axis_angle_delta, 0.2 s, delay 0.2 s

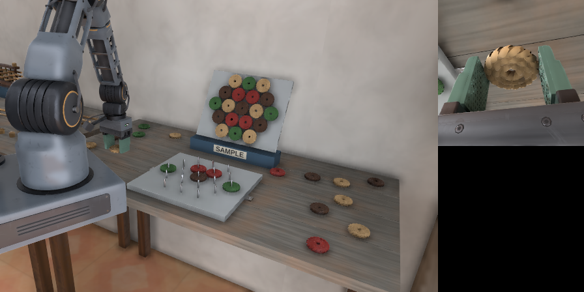R 314 261 87, 0 1 -100, -39 92 0, 55. Base. Camera -100 -742 524, 61 70 -37, 77 -64 6

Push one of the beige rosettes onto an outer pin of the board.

position: 2.1 -9.6 0.0; rotation: -0.85 -0.52 0.02 0.3; gripper: 4.5
base: 0.0 0.0 0.0
